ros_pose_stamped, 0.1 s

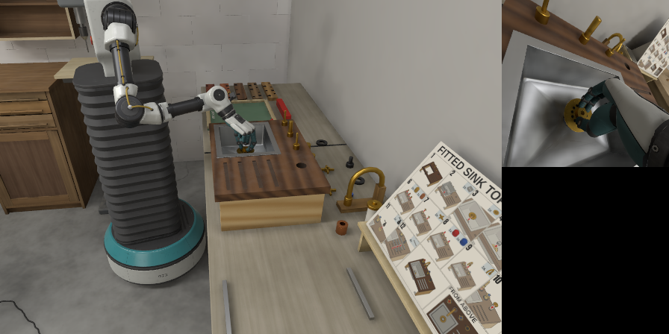R 394 -475 114, 2 -4 -100, 75 -66 4, 16, tips 16 30 124, 24 61 125, 7 60 125, -10 43 56, -22 42 51. Base. Camera 23 -1622 786, 27 80 -54, 95 -32 1
pose: {position: {x: 0.3941, y: -0.4753, z: 0.1143}, orientation: {x: 0.911, y: 0.413, z: 0.001, w: 0.020}}
gripper: {position: 0.0155}
thumb: {thumb_x: 0.0157, thumb_y: 0.0301, thumb_z: 0.1240}
index: {index_x: 0.0239, index_y: 0.0610, index_z: 0.1250}
middle: {middle_x: 0.0067, middle_y: 0.0603, middle_z: 0.1255}
ring: {ring_x: -0.0103, ring_y: 0.0427, ring_z: 0.0559}
little: {little_x: -0.0218, little_y: 0.0415, little_z: 0.0508}
base: {forward: 0.0000, left: 0.0000, turn_left: 0.000}

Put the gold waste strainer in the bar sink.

pose: {position: {x: 0.3940, y: -0.4752, z: 0.1095}, orientation: {x: 0.911, y: 0.413, z: 0.001, w: 0.021}}
gripper: {position: 0.0007}
thumb: {thumb_x: 0.0166, thumb_y: 0.0464, thumb_z: 0.1190}
index: {index_x: 0.0224, index_y: 0.0538, index_z: 0.1229}
middle: {middle_x: 0.0059, middle_y: 0.0497, middle_z: 0.1207}
ring: {ring_x: -0.0106, ring_y: 0.0430, ring_z: 0.0557}
little: {little_x: -0.0214, little_y: 0.0415, little_z: 0.0507}
base: {forward: 0.0000, left: -0.0001, turn_left: 0.000}
